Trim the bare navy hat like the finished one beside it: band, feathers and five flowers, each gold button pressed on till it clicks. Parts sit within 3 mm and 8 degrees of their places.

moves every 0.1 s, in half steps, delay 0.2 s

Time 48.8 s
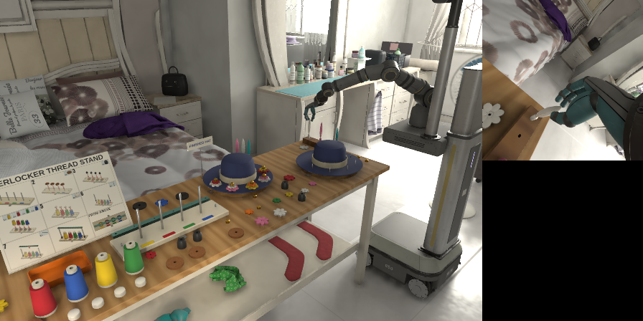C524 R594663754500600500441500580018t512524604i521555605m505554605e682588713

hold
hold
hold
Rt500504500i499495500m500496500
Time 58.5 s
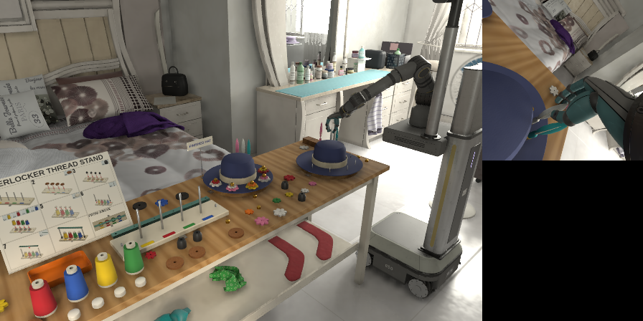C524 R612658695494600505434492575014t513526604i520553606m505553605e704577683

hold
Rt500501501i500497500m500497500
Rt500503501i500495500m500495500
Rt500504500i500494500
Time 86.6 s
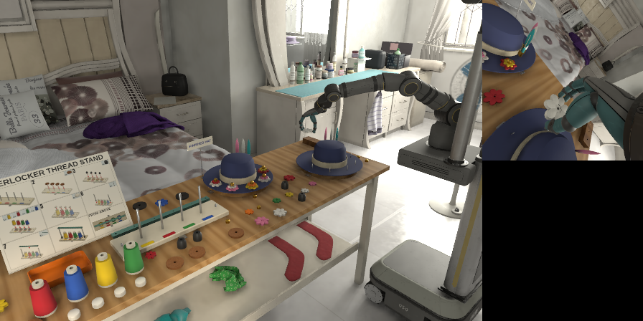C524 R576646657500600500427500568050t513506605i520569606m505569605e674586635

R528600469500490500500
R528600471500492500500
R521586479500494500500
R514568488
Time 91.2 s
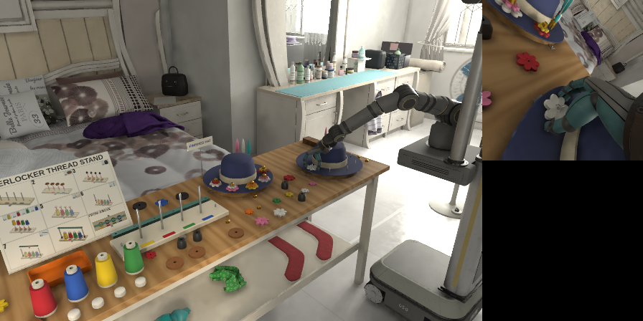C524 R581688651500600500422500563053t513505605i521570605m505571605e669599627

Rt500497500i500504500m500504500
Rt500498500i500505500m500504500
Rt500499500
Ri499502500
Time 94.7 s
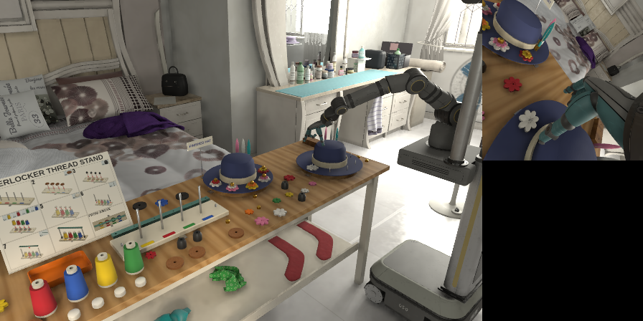C524 R581656651500600500422500563060t513490603i513588604m505537565e677583630

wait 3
B500502500
B499506500
B499512500
B498517500
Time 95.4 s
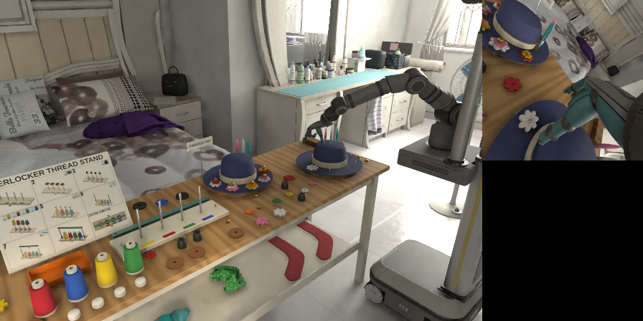C524 R580656651499600500422500563060t513489603i513588604m505537563e676583629

B498522500
B497526500
B497531500
B497536500
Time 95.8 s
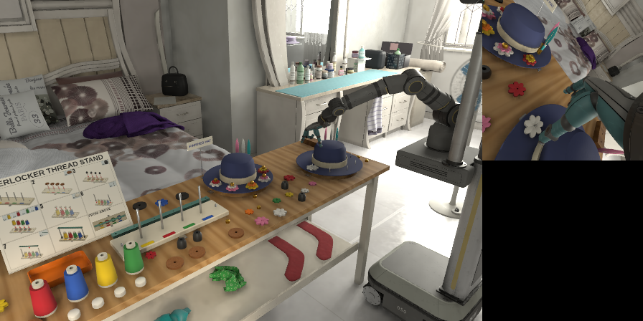C524 R575656645499600500422500563060t513489603i513588604m505537563e670583623

B497541500
B496545500
B495549500
B494552500
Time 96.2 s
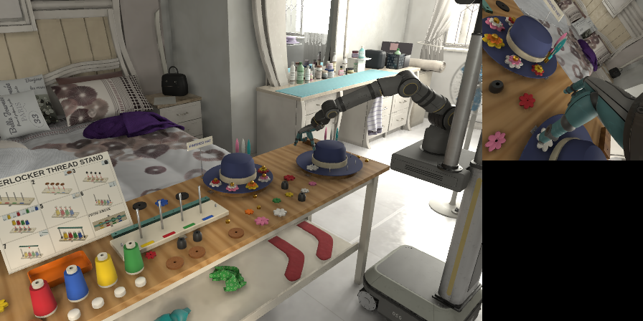C524 R564656635500600500422500563060t513489603i513588604m505537563e659583612

B494556500
B494560499
B494564499
B494566500
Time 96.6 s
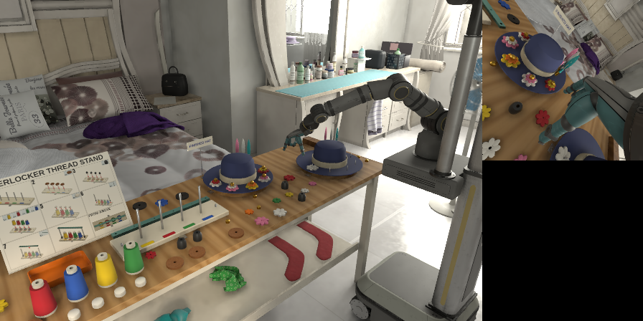C524 R549656620499600500422500563060t513489603i513588604m505537563e643583597

B494569500
B493571500
B493574500
B493576500
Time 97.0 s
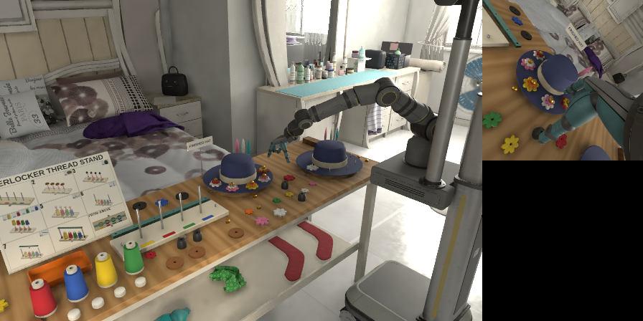C524 R530656601499600500422500563060t513489603i513588604m505537563e623583577

B493578499
B492579499
B492579500
B492580500
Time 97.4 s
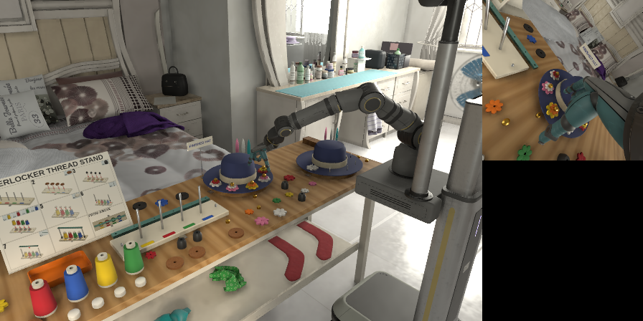C524 R504656577500600500422500563060t513489603i513588604m505537563e600583556

B492581500
B492581500
B492581500
B492580500
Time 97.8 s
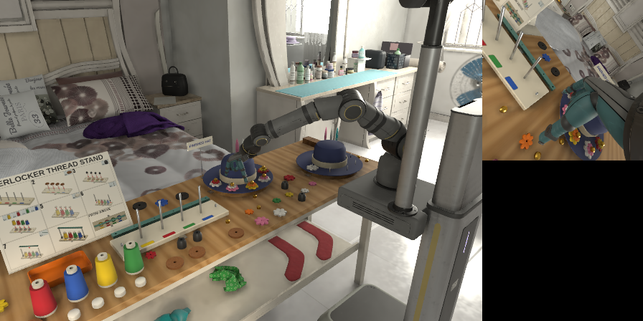C524 R484656557500600500422500563060t513489603i513588604m505537563e577583533

B492579500
B493578500
B493577499
B493575499
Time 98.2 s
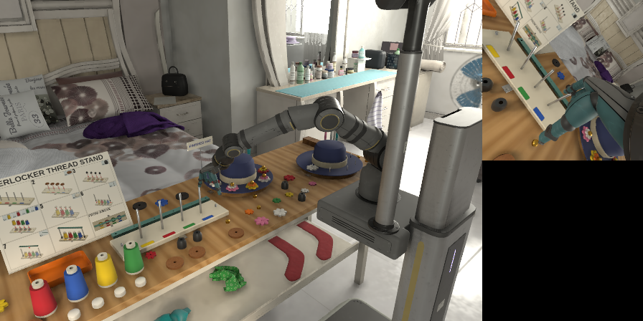C524 R461656534500600500422500563060t513489603i513588604m505537563e554582510

B493573500
B493570500
B493567500
B494564500
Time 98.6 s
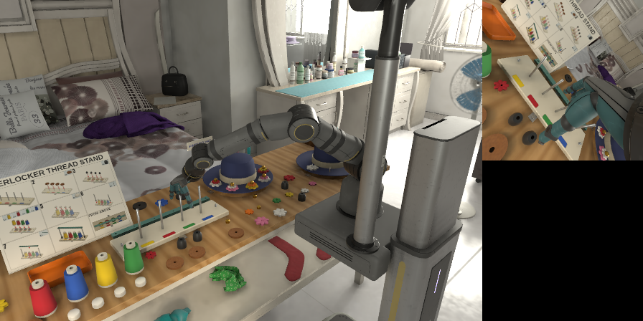C524 R439656513500600500422500563060t513489603i513588604m505537563e533582490

B494562500
B495559500
B495555499
B495550500
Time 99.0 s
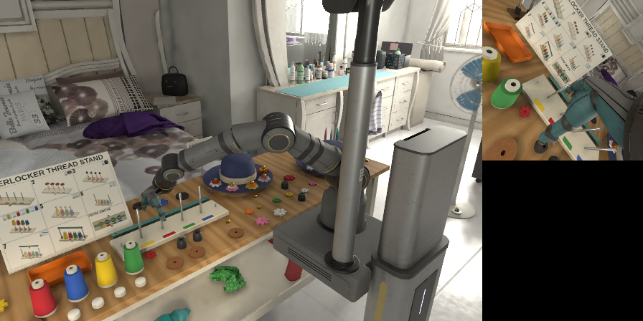C524 R420656495500600500422500563060t513489603i513588604m505537563e514582472

R501498502 B495546500
B496542500
B497538500
B497534500
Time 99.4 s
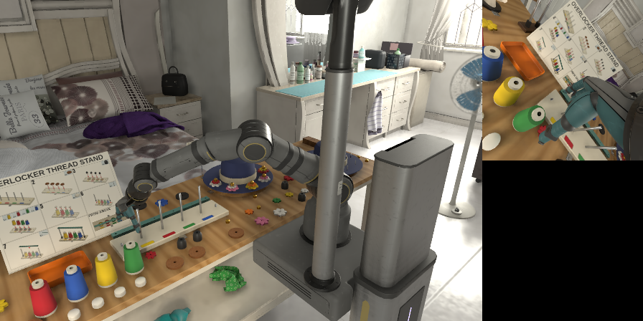C524 R406656481500600500422500563060t513489603i513588604m505537563e501582459

B497529500
B497524499
B498519500
B499514500
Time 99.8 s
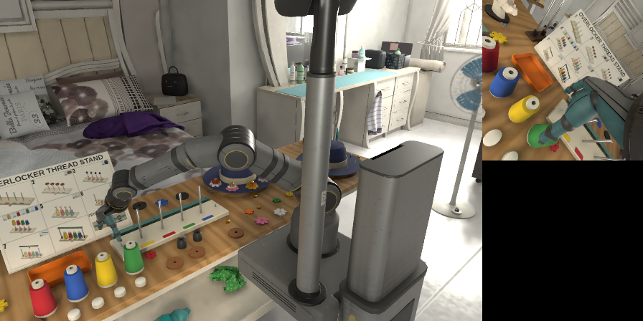C524 R396656472500600500422500563060t513489603i513588604m505537563e492582450

B499509500
hold
hold
hold
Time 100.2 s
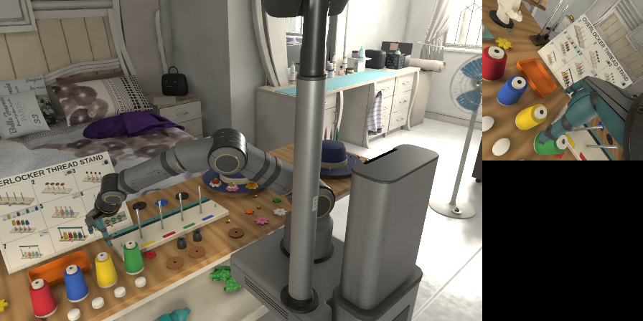C524 R393656469500600500422500563060t513489603i513588604m505537563e489582447

hold
hold
hold
hold
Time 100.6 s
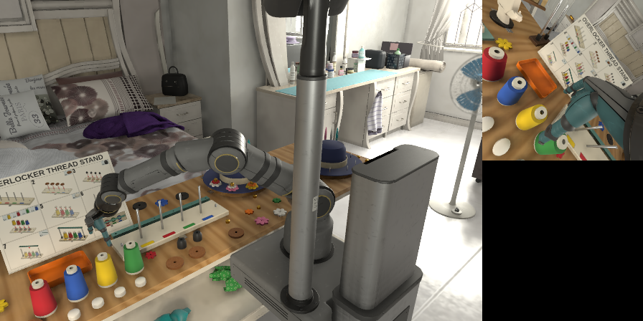C524 R393656469500600500422500563060t513489603i513588604m505537563e489583447

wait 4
Rt500502501i499499500
R508502507500508500500t500511501i499494501
R515504513500516500500t500516501i500489501
R527508521500528500500t500512501i500490500
R536512527500538500500t500509500
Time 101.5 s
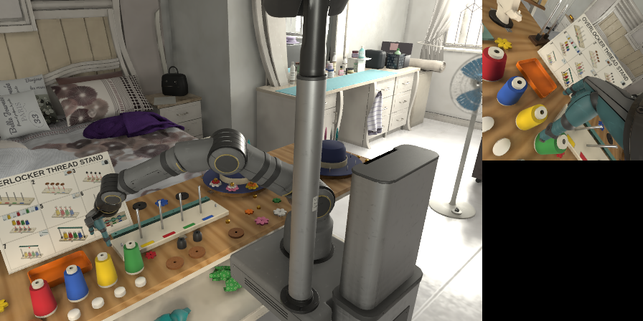C524 R393656469500600500424500565047t513499605i512580606m505537563e489583447

R543516532500544500500i500495499
R546516535500550500500
R547518537500552500500t500501500i500499500
R547518537500552500500t500506500i500494500m500500498
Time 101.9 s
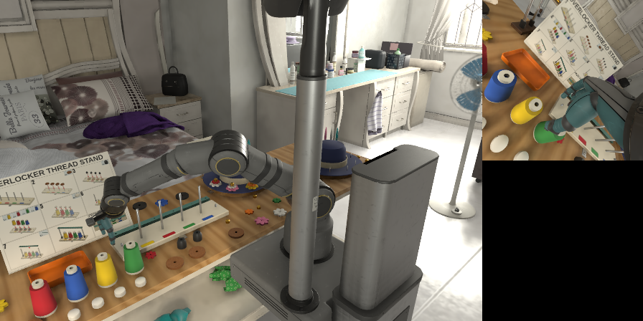C524 R400659474500600500443500582034t513507605i513571605m505537563e490583444

R547518537500552500500t500499500i500499500m500500499
R547518537500552500500t500504500i500494500
R547518537500552500500t500498500i500502500m500500501
R547518537500552500500
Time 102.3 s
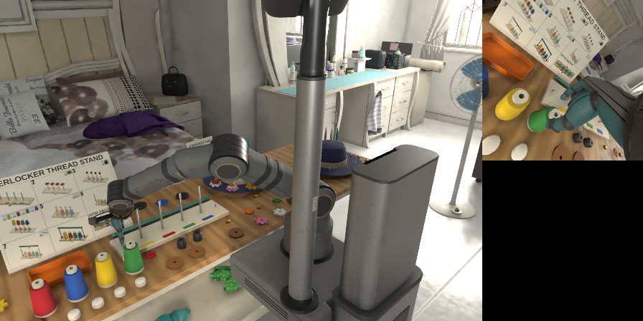C524 R407662480499600500468500595030t513510605i513567606m505537562e489584441

R547518537500552500500
R547518537501552498500
R547520537501552498500
R547522537500552500500
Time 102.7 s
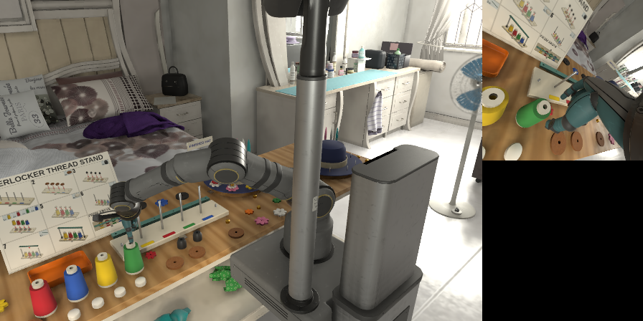C524 R413665484499600500491500600032t512508605i513570605m505537562e488586440

R547530537500552500500
R548540535500550500500
R544546534500548500500
R543548532500546500500
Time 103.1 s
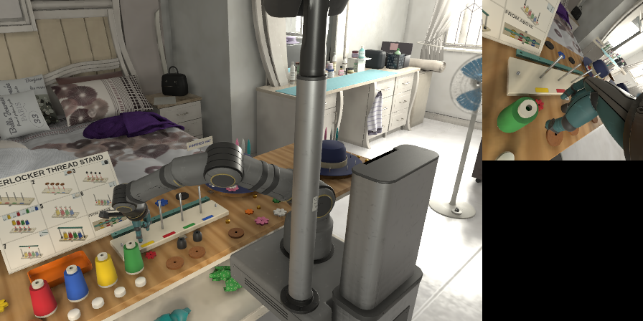C524 R421670490500600500522500598033t512508605i513570605m505537562e486589441

R534542527500538500500
R525532520500528500500
R517520513
R508508507500508500500
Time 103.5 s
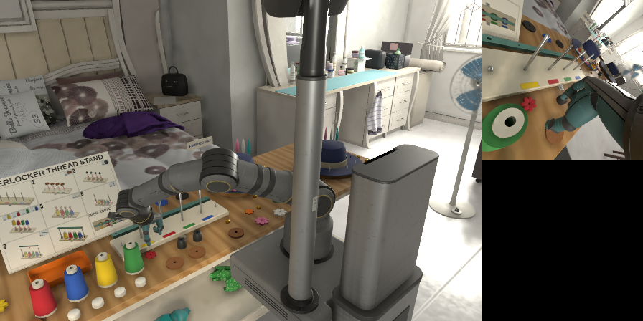C524 R426676494499600500540500592033t512508605i513570605m505537562e483593443

hold
hold
R501500502
hold
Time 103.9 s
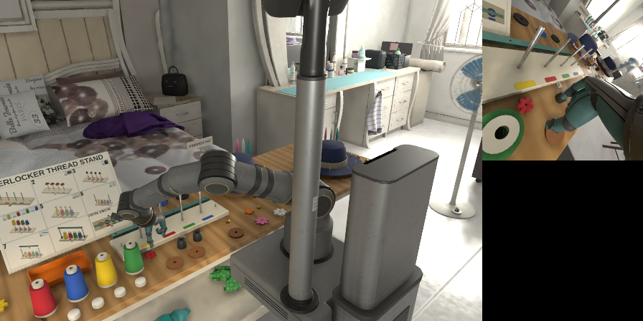C524 R427677495500600500543500590033t512508605i513570605m505537562e483594443

hold
R502502501502500507500
R502504501506500514500
R504506499512500524500
R506510500517500534500
R507512498519500541500
R507514498522500546500
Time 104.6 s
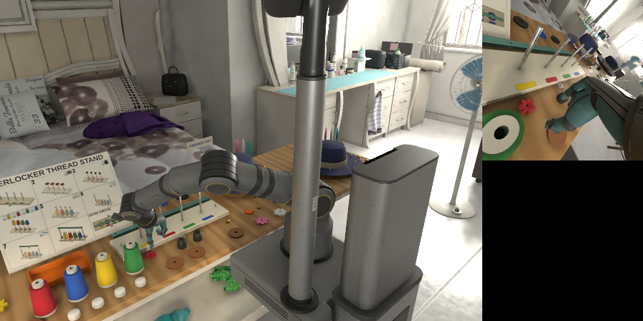C524 R427678495490599505543500590033t513508605i513570605m505537562e485592440

R507516498522500546500
R507516498524500547500
R507516498524500547500
R507516498523500549500
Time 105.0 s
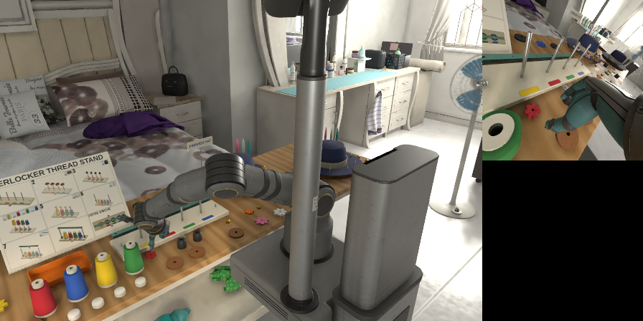C524 R427680495469594515543500590033t513508605i513570605m505537562e489593430

R507516498523500549500
R506516500523500549500
R506516500523500549500
R504514499523500549500
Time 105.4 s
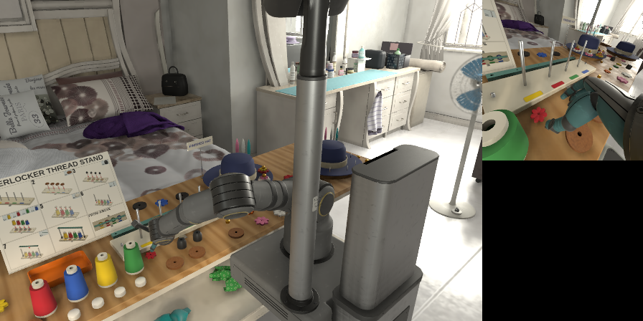C524 R427683495447581526543500590033t513508605i513570605m505537562e494603417

R504514499520500544500
R502510501514500531500
hold
hold
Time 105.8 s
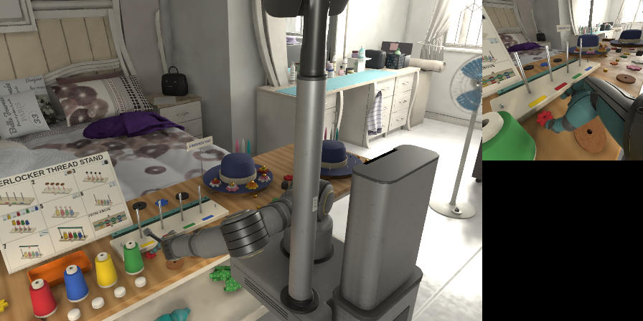C524 R427684494429562534543500590033t513508605i513570605m505537562e500620407

hold
hold
R494508505498498493500
R487516509495496488500
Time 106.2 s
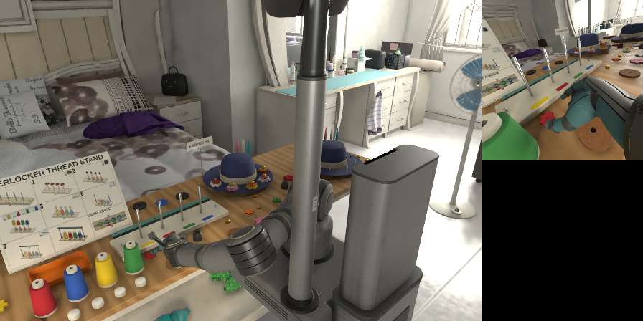C524 R427685495426557535543501590033t513508605i513570605m505537562e501622407

R480524513493492481500e467488526
R477528514492492479500e463486533
R473532515491492481500e463496533
R472534517492494485500e462500535
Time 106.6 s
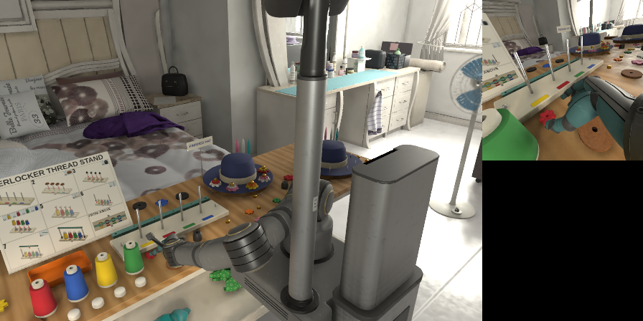C524 R425688496430564532541500591033t513508605i513570605m505537562e497620410

R470536516495496490500
R470534516
R478524512
hold
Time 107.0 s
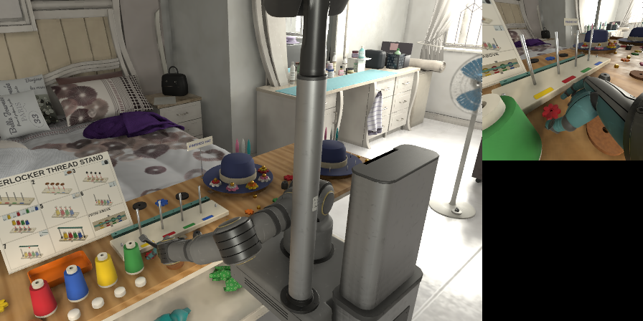C524 R421693497433569528539500592033t513508605i513570605m505537562e492622415

hold
hold
hold
Rt499502500i500498500
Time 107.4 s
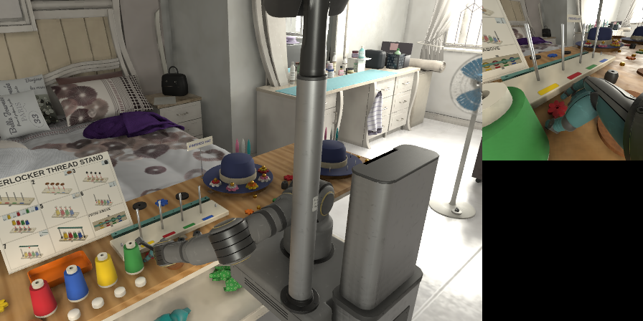C524 R419695498434570527538500592033t513508605i513570605m505537562e491623416

Rt499508500i500492500
Rt499511500i500488500
Rt499511500i500488500
Rt499511500i500494500
Rt499501499i500497499
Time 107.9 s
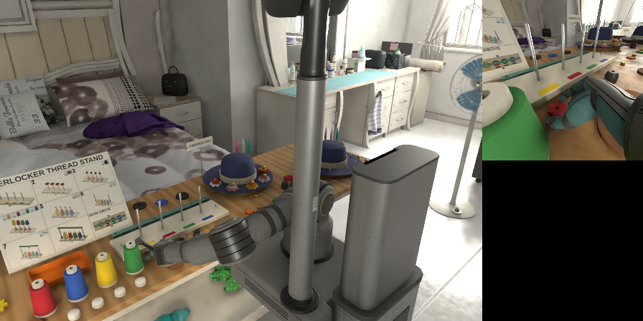C524 R419695498434570527538500592021t514515605i513562606m505537562e491623416

Rt500504498i501493498m500500498
Rt500505498i501491498m500500497
Rt500507499
Rt499505499i500494499m500500497
Rt499504500i500496500
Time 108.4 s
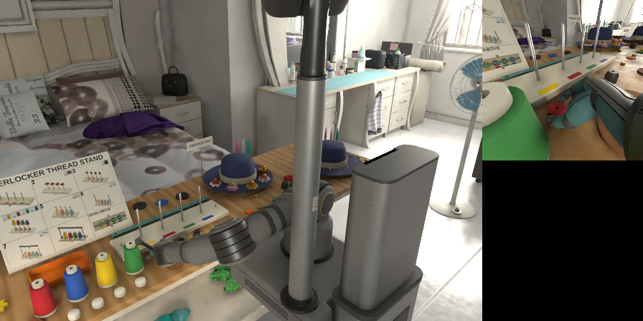C524 R419695498434570528538500592020t514516604i513560605m505537560e491623416

Rm500500498
Rt499505499
hold
Rt500506499i501495499
R502500501t500507499i500494498m500500499
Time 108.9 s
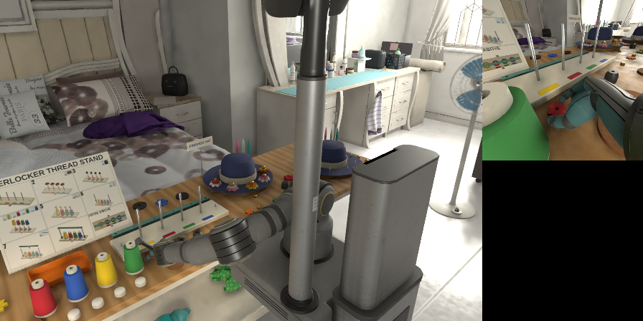C524 R419695498434570528538500592021t513515604i513560606m505537557e491623416

R511500497t500508499i500493498m500500498
R523500494t500505499i500495499
R531500488t500505500m501500500
R535500488i501496500m500500501
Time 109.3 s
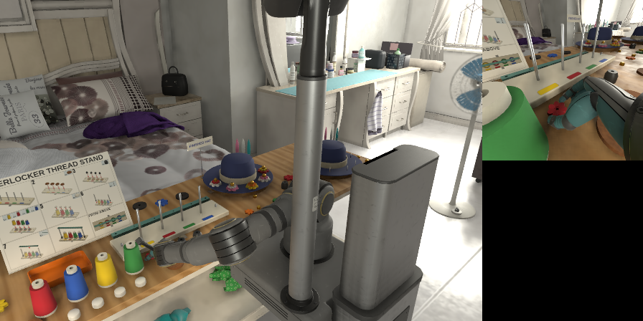C524 R420695498434570528538500592020t513515604i513560605m505537556e492623416

R535498488
R533498489
R523498492
R514500496
